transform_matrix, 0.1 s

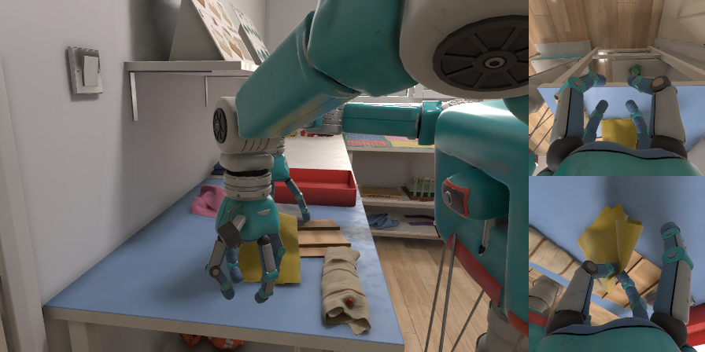R 486 -47 116, 1 0 -100, 2 -100 0, 0, tips 0 -7 121, 76 0 122, 0 7 120, -75 0 122. L 483 208 110, 0 0 -100, 74 67 0, 44, tips 0 29 123, 29 0 123, 0 -29 123, -28 0 123. Base. Camera 405 646 371, 12 -96 -24, -99 -13 0
right matrix: 1.000 0.016 0.010 0.486 0.016 -1.000 0.002 -0.047 0.010 -0.002 -1.000 0.116; gripper: 0.000; thumb: 0.000 -0.007 0.121; index: 0.076 0.000 0.122; middle: 0.000 0.007 0.120; ring: -0.075 0.000 0.122
left matrix: -0.672 0.741 0.002 0.483 0.741 0.672 0.004 0.208 0.001 0.004 -1.000 0.110; gripper: 0.044; thumb: 0.000 0.029 0.123; index: 0.029 0.000 0.123; middle: 0.000 -0.029 0.123; ring: -0.028 0.000 0.123
base: 0.000 0.000 0.000

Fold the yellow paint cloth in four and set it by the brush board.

right matrix: 1.000 0.016 0.009 0.484 0.016 -1.000 0.002 -0.058 0.009 -0.002 -1.000 0.112; thumb: 0.000 0.009 0.109; index: 0.075 0.000 0.122; middle: 0.000 -0.016 0.102
left index: 0.029 0.000 0.124; ring: -0.029 0.000 0.123
